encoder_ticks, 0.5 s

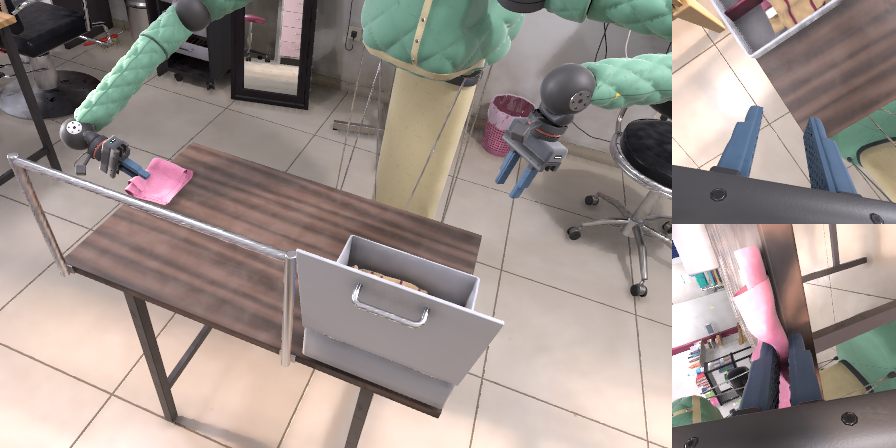R joints 43 48 -63 59 136 -88 -25, 755 -403 768, -26 89 -37, 10 -35 -93, 9. L joints 72 96 -80 138 82 -72 14, 487 457 1071, 17 -9 -98, -49 -87 0, 36. Torso joints 780. Camera 1330 587 1653, -62 -38 -69, -60 80 10
2540,2590,1336,2718,3593,1043,1767,9,2866,3138,1135,3618,2982,1227,2209,36,780

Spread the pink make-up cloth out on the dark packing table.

2540,2592,1335,2722,3589,1047,1768,7,2866,3138,1135,3618,2982,1227,2209,36,780
